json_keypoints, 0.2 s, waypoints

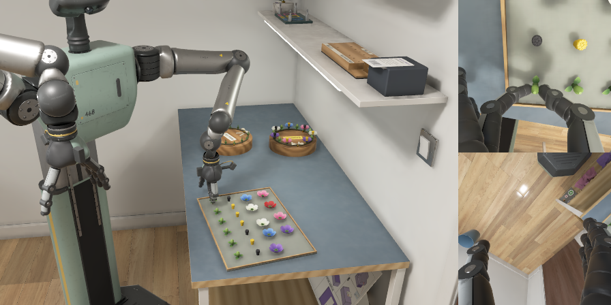R 421 -325 393, 0 0 -100, 0 100 0, 126, tips 0 -75 145, 23 74 147, 0 74 147, -23 74 147. L 320 290 36, 0 1 -100, 81 -59 0, 7, tips 0 14 145, 23 -94 136, 0 -11 146, -23 -93 137. Base. Camera 1249 -820 944, -54 71 -45, 80 60 -1
{"right": {"points": [421.1, -325.3, 513.0, 420.8, -398.3, 392.9, 420.8, -252.2, 393.0], "thumb": [0.0, -75.3, 145.1], "index": [23.0, 73.6, 146.7], "middle": [0.0, 73.6, 146.7], "ring": [-23.0, 73.6, 146.7]}, "left": {"points": [320.2, 289.7, 156.4, 331.1, 282.3, 36.4, 309.2, 298.4, 36.5], "thumb": [0.0, 13.9, 144.5], "index": [23.0, -94.0, 136.2], "middle": [0.0, -11.0, 145.8], "ring": [-23.0, -92.7, 137.4]}, "base": [0.0, 0.0, 0.000]}

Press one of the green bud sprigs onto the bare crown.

{"right": {"points": [420.7, -325.8, 513.0, 420.5, -398.7, 392.9, 420.5, -252.6, 393.1]}, "left": {"points": [293.5, 332.5, 184.3, 302.6, 328.5, 64.3, 284.6, 337.3, 64.4], "thumb": [0.0, 5.1, 141.6], "index": [23.0, -87.8, 140.5], "middle": [0.0, 0.6, 141.1], "ring": [-23.0, -90.4, 138.8]}, "base": [0.6, 0.5, 0.001]}
